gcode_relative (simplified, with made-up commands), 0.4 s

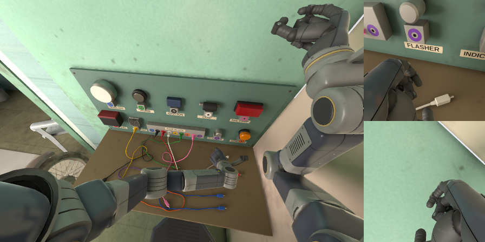R 496 -163 690, 78 62 9, 59 -78 23, 24, tips 16 20 106, 16 74 107, 7 44 74, -10 40 66, -21 39 60. L 476 -179 32, 32 -40 -86, -81 -59 -3, 24, tips 16 -20 106, 16 -74 108, 7 -43 74, -10 -40 66, -22 -39 60. Base. Camera 111 10 757, 64 10 -76, 15 -99 0

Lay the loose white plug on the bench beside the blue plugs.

T1 G91 G1 X0.0 Y0.3 Z0.1
T2 G91 G1 X11.8 Y-15.7 Z-17.6 A-0.1 B-0.5 C-0.2 S17.7
T2 M100 (thumb) 1.0 -3.9 0.1
T2 M100 (index) 1.2 7.7 -0.1
